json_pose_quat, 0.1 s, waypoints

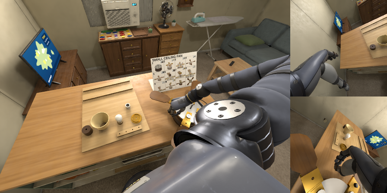R 263 -418 157, 0 0 -100, 58 82 0, 6, tips 16 37 124, 23 58 125, 6 59 125, -10 43 56, -22 42 51. L 379 332 483, 0 0 -100, -100 0 0, 96, tips 15 12 123, 21 -106 124, 4 -106 125, -13 -107 122, -28 -104 102. Base. Head -40 50. Camera 109 -49 760, 49 -41 -77, -64 -77 0
{"right": {"position": [0.263, -0.418, 0.157], "rotation": [0.002, -0.303, -0.953, 0.000], "gripper": 0.006, "thumb": [0.016, 0.037, 0.124], "index": [0.023, 0.058, 0.125], "middle": [0.006, 0.059, 0.125], "ring": [-0.010, 0.043, 0.056], "little": [-0.022, 0.042, 0.051]}, "left": {"position": [0.379, 0.332, 0.483], "rotation": [0.001, 0.707, -0.707, 0.000], "gripper": 0.096, "thumb": [0.015, 0.012, 0.123], "index": [0.021, -0.106, 0.124], "middle": [0.004, -0.106, 0.125], "ring": [-0.013, -0.107, 0.122], "little": [-0.028, -0.104, 0.102]}, "base": [0.000, 0.000, 0.000], "head": [-0.695, 0.880]}

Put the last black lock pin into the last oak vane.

{"right": {"position": [0.230, -0.431, 0.161], "rotation": [0.003, -0.287, -0.958, -0.001], "gripper": 0.000, "thumb": [0.017, 0.054, 0.118], "index": [0.023, 0.050, 0.122], "middle": [0.006, 0.051, 0.122]}, "left": {"position": [0.378, 0.331, 0.484], "rotation": [0.000, 0.707, -0.707, 0.000]}, "base": [0.000, 0.000, -0.001], "head": [-0.681, 0.873]}
